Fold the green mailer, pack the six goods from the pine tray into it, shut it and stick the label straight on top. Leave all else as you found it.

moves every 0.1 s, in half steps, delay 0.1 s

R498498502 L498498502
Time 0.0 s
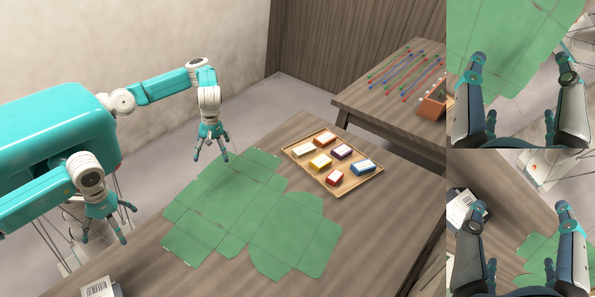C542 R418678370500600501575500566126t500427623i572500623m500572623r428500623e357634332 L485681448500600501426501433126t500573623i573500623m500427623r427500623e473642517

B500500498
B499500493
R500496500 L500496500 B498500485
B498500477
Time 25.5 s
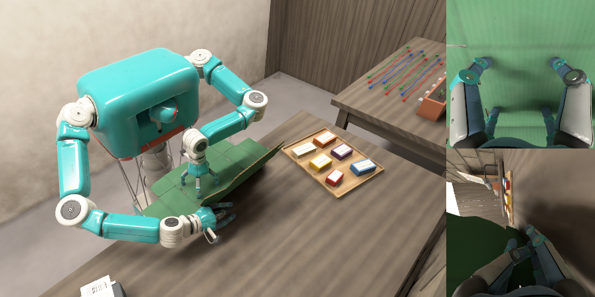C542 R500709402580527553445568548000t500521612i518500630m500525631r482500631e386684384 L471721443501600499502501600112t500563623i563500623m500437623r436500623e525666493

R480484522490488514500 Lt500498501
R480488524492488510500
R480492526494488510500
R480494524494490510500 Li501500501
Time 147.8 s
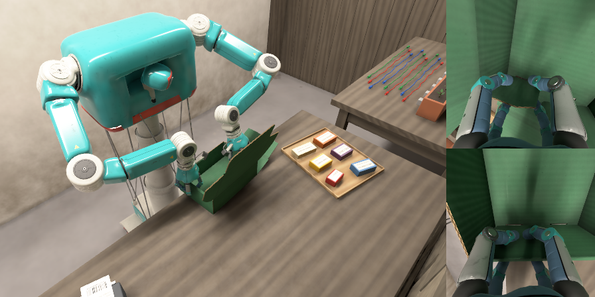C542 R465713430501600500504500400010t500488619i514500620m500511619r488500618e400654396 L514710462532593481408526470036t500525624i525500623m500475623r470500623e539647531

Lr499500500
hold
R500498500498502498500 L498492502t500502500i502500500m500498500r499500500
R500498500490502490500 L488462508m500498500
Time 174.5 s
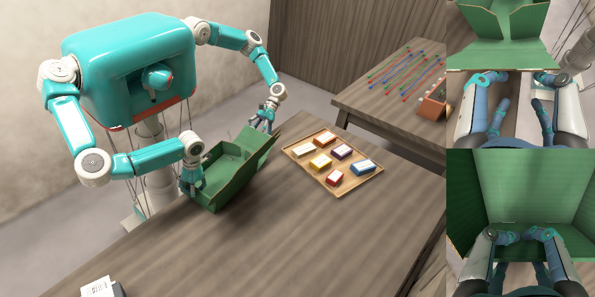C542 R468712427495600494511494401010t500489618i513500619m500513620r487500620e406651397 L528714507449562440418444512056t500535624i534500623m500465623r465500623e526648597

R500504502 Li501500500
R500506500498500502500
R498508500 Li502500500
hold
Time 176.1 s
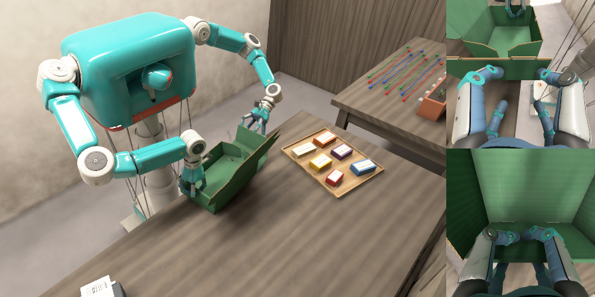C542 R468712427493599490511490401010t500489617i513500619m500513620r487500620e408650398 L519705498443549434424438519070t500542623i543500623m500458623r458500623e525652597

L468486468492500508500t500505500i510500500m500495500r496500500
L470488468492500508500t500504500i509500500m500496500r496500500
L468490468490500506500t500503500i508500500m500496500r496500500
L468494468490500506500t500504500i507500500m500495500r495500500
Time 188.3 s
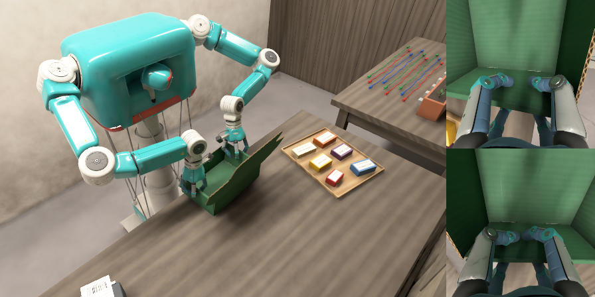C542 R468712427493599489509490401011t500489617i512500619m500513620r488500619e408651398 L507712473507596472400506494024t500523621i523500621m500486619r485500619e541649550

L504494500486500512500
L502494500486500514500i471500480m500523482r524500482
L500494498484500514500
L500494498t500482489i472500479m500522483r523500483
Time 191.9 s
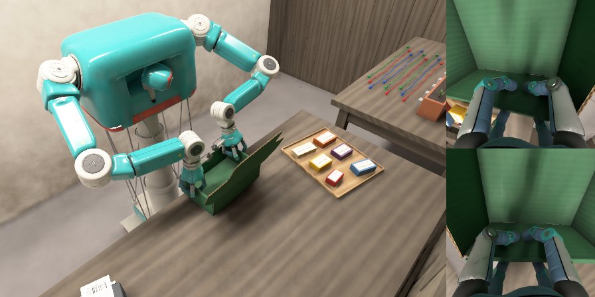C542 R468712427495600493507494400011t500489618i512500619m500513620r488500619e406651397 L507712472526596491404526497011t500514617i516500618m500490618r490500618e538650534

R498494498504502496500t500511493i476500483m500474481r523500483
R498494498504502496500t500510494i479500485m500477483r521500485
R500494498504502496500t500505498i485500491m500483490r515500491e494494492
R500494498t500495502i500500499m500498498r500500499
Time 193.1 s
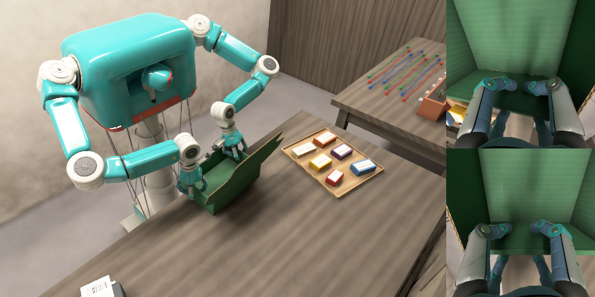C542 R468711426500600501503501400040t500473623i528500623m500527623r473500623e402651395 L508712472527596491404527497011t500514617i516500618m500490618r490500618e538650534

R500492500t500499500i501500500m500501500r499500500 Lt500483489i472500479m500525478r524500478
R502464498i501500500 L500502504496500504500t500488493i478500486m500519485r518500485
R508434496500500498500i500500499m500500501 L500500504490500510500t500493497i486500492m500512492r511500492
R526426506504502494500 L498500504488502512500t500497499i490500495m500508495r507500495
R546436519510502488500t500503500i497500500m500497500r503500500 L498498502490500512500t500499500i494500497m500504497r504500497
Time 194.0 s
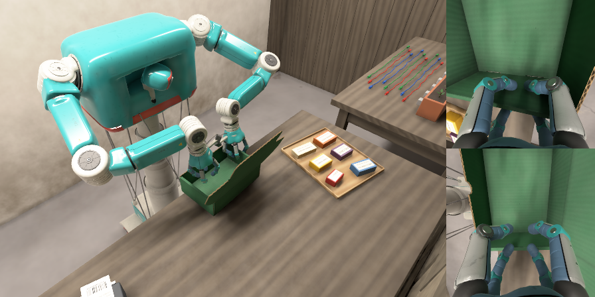C542 R482693432513598513502512401035t500476623i524500623m500524623r476500623e409646396 L508712473517597482402517495014t500516619i517500619m500489617r489500617e540650542

R581472549522504476500t500504500i496500500m500496500r504500500e534504530 Lt500498501i500500501m500500502r500500502
R581474547522504476500t500503501m500497501r503500501 Lt500498501i499500501m500501501r501500501
R577484547518504480500t500502501i498500501m500498501r502500501 Li497500500m500503500r503500500
R567498547514504484500t500501500i498500500m500498500r502500500 Lt500497500i496500499m500504499r504500499
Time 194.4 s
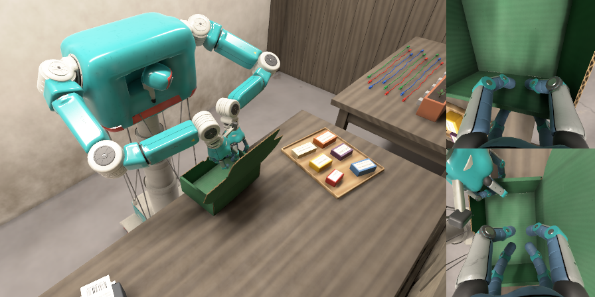C542 R501687443530591528502529404026t500480623i520500622m500519623r480500622e417648403 L508712473518597482402517495019t500517621i519500620m500485620r485500620e540650542

R555508545508502490500t500505498i492500497m500492497r508500497 Lt500500501i500500501m500500501r499500501
R544518543t500501500i499500500m500499500r501500500 Lt500499500i500500501m500501500r500500501
R540522540500500498500t500504498i496500498m500495498r504500498 Li499500499m500502499r501500499
R540524540t500500501i501500502m500502502r499500502 Li498500499r502500499
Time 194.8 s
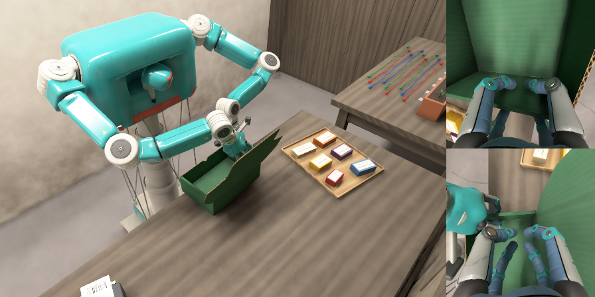C542 R514689453537587534502535406018t500484622i516500621m500515622r485500621e425649413 L507712473518597482402517495018t500517621i518500621m500486620r486500620e540650542

R538524540t500501500i499500500m500498500r502500500 Lt500497499i496500499m500504499r504500499
R536524536t500504499i494500498m500494498r506500498
R522514522t500499501i500500501m500501501r499500501 Li498500499
R506502508m500503501 Lt500497499i498500499r504500499
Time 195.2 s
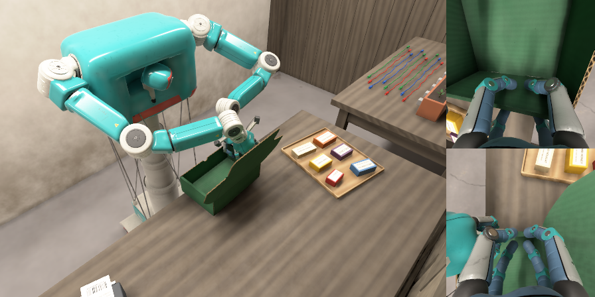C542 R522695461537587534502535406015t500485622i515500622m500513622r486500622e432648424 L508712473518597482402517495016t500516621i517500621m500487620r487500620e540650542

Rr496500502 Li497500499m500503499
Lt500497499
Ri501500500
hold
Li498500499
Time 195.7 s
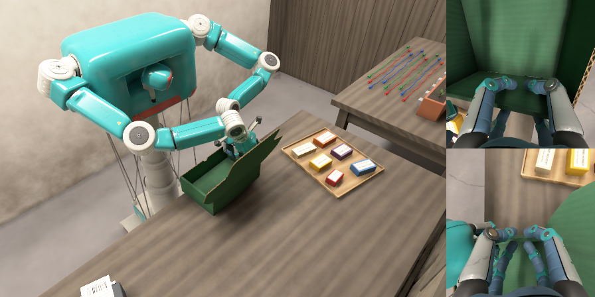C542 R523696462538586533502535406019t500483623i516500623m500516623r484500623e433648425 L507712473518597482402517495015t500516621i516500621m500488620r488500621e540650542

Lr503500498
hold
Lt500497499
hold
Lm500504499
R500502502
R502510504
R502516504
R500516502
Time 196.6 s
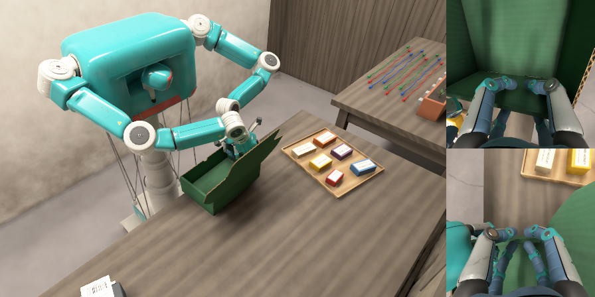C542 R524698462537586533502535406019t500483623i516500623m500516623r484500623e433648426 L507712473518597482402517495014t500516621i517500621m500488621r488500620e540650542

R500516502
R500516502
R498514502
Rm500502501
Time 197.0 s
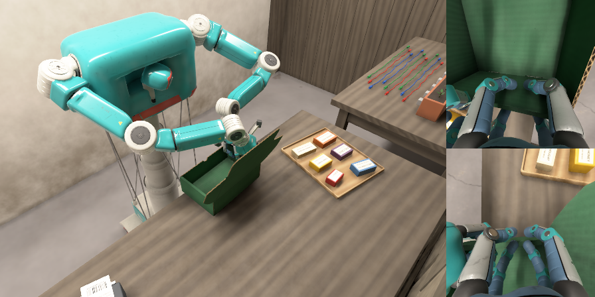C542 R524700463538586534503535406018t500483623i516500623m500514622r486500622e433649428 L507712473518597482402517495014t500516621i517500621m500488621r488500620e540650542

Rm500503502r496500502
Rm500504502r495500502
Rm500505503r494500503
Rm500506503
Rr493500503
R498512500m500507503r492500503
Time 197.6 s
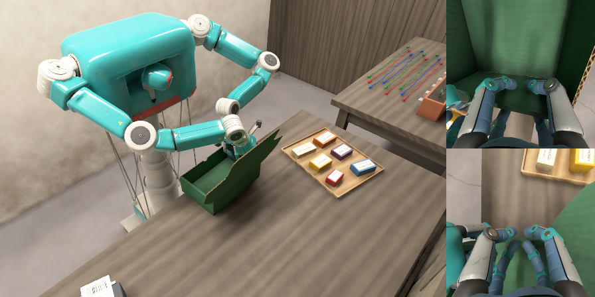C542 R524701463538586533503535406017t500483623i516500623m500514622r487500622e433650428 L507712473518597482402517495014t500516621i517500621m500488621r488500620e540650542

R498514500m500508504r491500504 Li499501500m500504498
R498516498
R498518498m500509504r490500504 Li499501500m500504497r503501499
R498520498r489500504 Lr503501499
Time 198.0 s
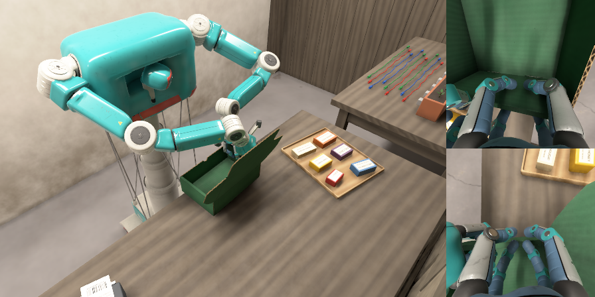C542 R524701463538586533503535406017t500483623i516500623m500514622r487500622e433650428 L507712473518597482402517495014t500516621i517500621m500488621r488500620e540650542

Rm500510505r488500505 Lr503501499
Rm500511505 Lt500498499m500502499r501500499
Rm500512505r487500505 Lt500501500i500500499m500500501r500500499
Rr486500505 Lt500502500i502500500m500499501r498500500
Rm500513505 Lm500499500
Rm500514505r485500506
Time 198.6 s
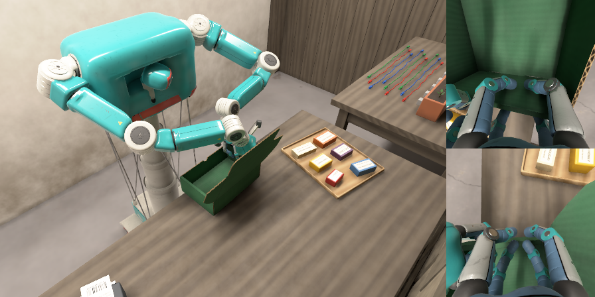C542 R524701463538586534503535406017t500483623i516500623m500513622r487500622e433650428 L507712473518597482402517495016t500516622i517500621m500487621r487500620e540650542

Rr484500506 Li499500500
Rm500515506r483500506 Li498500500
Rm500516506
Rr482500506
Rm500517506r481500506
Rm500518506
Rm500519506r480500507
Rr479500507
Rm500520506r478500507 L502500500i499500500
Rm500521506
Rr477500507
Rm500522507r476500507 L502498500
Rr475500507
R496518498t500498500i502500500m500525506r472500506
R496506498m500526506r471500506 Li498500499
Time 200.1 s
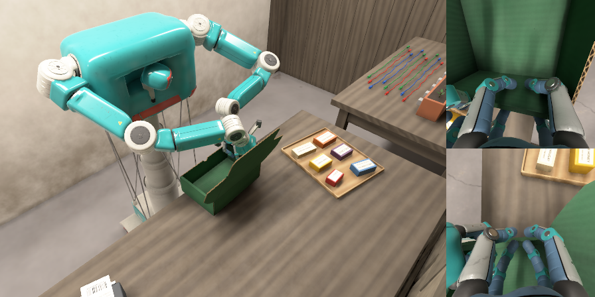C542 R524701463538586534503535406017t500483623i516500623m500514622r486500622e433650428 L507712473518597482402517495018t500518622i517500621m500486621r486500621e540650542

R498492500t500497500i504500500m500528505r470500505
R498480498t500497500m500526503r472500503e500488488
R494472494t500497500i504500500m500521501r477500501
R492462494t500497500i504500500m500498498r493500499
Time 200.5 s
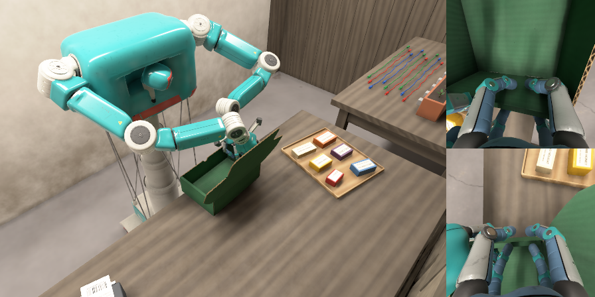C542 R524698463538586533502535406041t500480623i519500623m500535627r467500627e433648427 L508712473518597482402517495019t500518622i517500621m500486621r486500621e540650542

R486458492t500495500i505500500m500488497r511500497 Lt500499501i504500502m500500502r499500502
R456468477m500485497r516500497 Lt500492501r500500502
R422482459t500494499i506500500m500493497r511500497 Lt500492501i504500502m500501502
R405490449t500496499 Lt500502501m500504501r503500501
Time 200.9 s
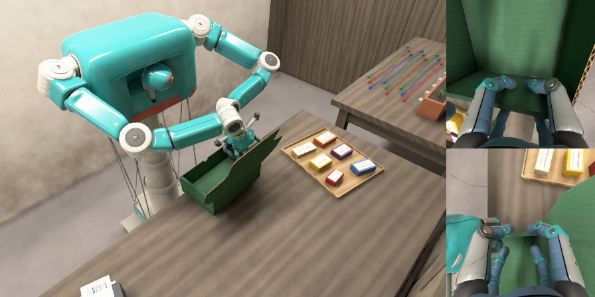C542 R521691461538586533502535406043t500476623i524500623m500533625r463500625e430648419 L508712473518597482402517495018t500517622i518500622m500486622r485500622e540650542

R405490451t500496500i505500500m500501499r500500499e419522425 Lt500498498i495500498m500507497r505500498
R407490453t500496500i504500500m500503500r498500500e419514433 Lt500489493i483500492m500518489r516500491
R407490453t500495500i505500500m500505500r496500500e415512441 L498498498t500483491i477500488m500521486r520500487
R407492453502500500500i505500500m500505500r496500500 L496498488500502500500t500484491i483500491m500518488r518500489
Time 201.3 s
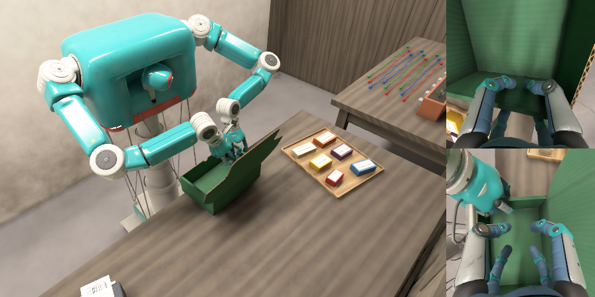C542 R502689450538586533502535406044t500471623i529500623m500529623r471500623e412653403 L508712473518597482402517495014t500515623i518500622m500487623r487500623e540650542

R407494455502502498500t500496500i504500500m500505500r496500500 L494498478500506500500r517500490
R407496455504504496500t500496500i504500500m500505500r495500500 L494498470500508500500
R405500457506506494500t500496500i504500500m500504500r495500500 L494496464500508498500
R404502459506508494500t500495500i505500500m500505500r495500500 L490496460500508498500
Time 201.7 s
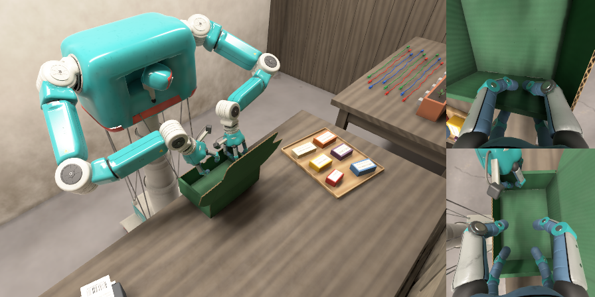C542 R479688438540585534501537407056t500465623i534500623m500535623r466500623e391656393 L507712468517597482401517498011t500513622i514500621m500489622r488500621e539650538

R406504459504508494500i505500500m500504500r496500500 L491496456500510500500
R406504459504508492500t500495500i505500500m500505500r495500500 L491498452500510500500
R406502459506508492500i504500500m500504500 L491498450498510500500
R406502459506508494500t500495500i505500500m500505500r495500500e374470503 L489496446498512500500
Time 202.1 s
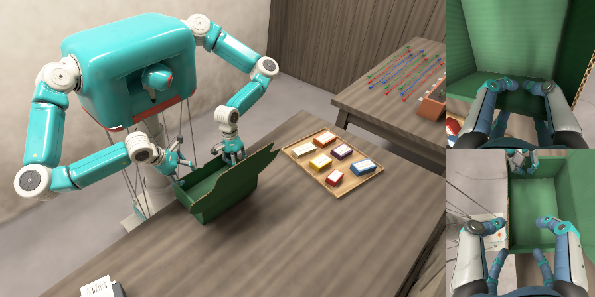C542 R461688430546582535498540408065t500461623i539500623m500539623r461500623e364657390 L505712460516597481402517505011t500513622i514500621m500489622r488500621e537650529

R406502459506506494500i504500500m500504500r496500500 L489496442498512500500
R407502457506506492500t500495500i506500500m500505500r494500500 L489496442500512500500
R404502459506508492500i504500500r496500500 L489496442500512500500
R404502459506508492500t500495500i506500500m500506500r494500500 L489496442498512500500
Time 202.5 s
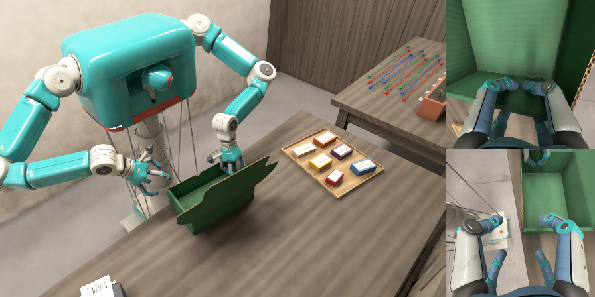C542 R438689419554577535495545411076t500455623i545500623m500544623r456500623e337649392 L503712446514597480403517514011t500513622i514500621m500489622r488500621e533649519

R408502459506508492500i504500500m500504500r496500500 L489496442498512500500i485501492r516501490
R408504459506508492500t500495500i506500500m500506500r494500500 L489496444498512500500i485501492r516501490
R414504461504506494500i504500500 L489496446498512500500i485501492r516501490
R446500475502504496500 L489496448500510500500i485502492r516502490
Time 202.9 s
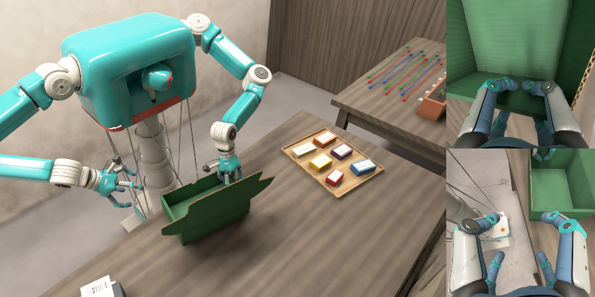C542 R417690409561571535491549413086t500450623i550500623m500550623r450500623e315633401 L500712433512597478404517523011t500513622i514500621m500489622r488500621e527648509

L489496452500510500500i485502492r516502490
L491496456498510500500i485502492r516502490
L492496460498508500500i485502492r516502490
L492496466498506500500i485502492m499517489r516502490
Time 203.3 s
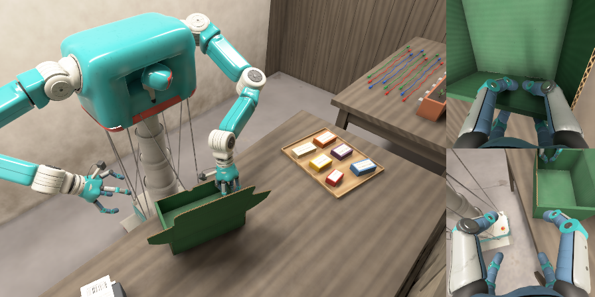C542 R411690406563570534491550414091t500448623i553500623m500553623r447500623e311628404 L497712422510597477406517531011t500513622i514500621m500489622r488500621e521646501

R498498502 L492496472498506500500i485502492m499517489r516502490
L496496484i485502492m499517489r516502490
Li485502492m499517489r516502490
Li485502492m499517489r516502490
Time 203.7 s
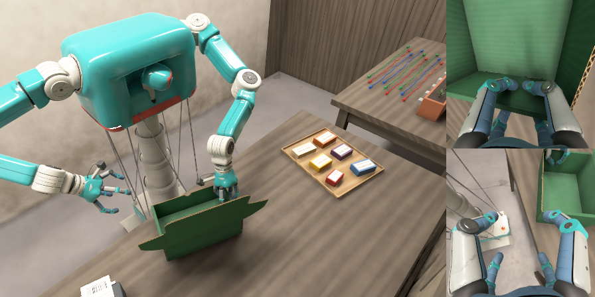C542 R410690406563570534491550414091t500448623i553500623m500553623r447500623e311628404 L496712416509597477408517535011t500513622i514500621m500489622r488500621e517645496

Li485502492m499517489r516502490
Li485502492m499517489r516502490
Li485503492m499517489r516503490
Li485503492m499517489r516503490
L498496502i485503491m499517489r516503490
Li485503491m499517489r516503490
Li485503491m499517489r516503490
Li485503492m499517489r516503490
Lt500485491i485503492m499517489r516503490
Lt500492496i492502496m499509495r508502496
Lt500500501i499500500m500501500r501500500
Lt500502500i501500500m500499500r499500500
Lt500503500i503500500m500498500r497500500
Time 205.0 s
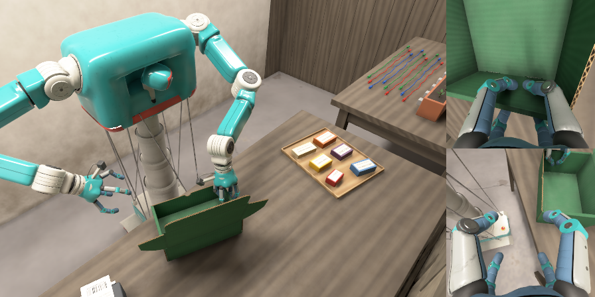C542 R410690406563570534491550414091t500448623i553500623m500553623r447500623e311628404 L496712416509597476408517534012t500514623i515500621m500488622r488500622e517645496

Lt500503499i504500499m500497499r497500499
Lt500508500i509500500m500490500r491500500
Lt500514500i515500501m500483500r486500501
Lt500511500i512500502m500486501
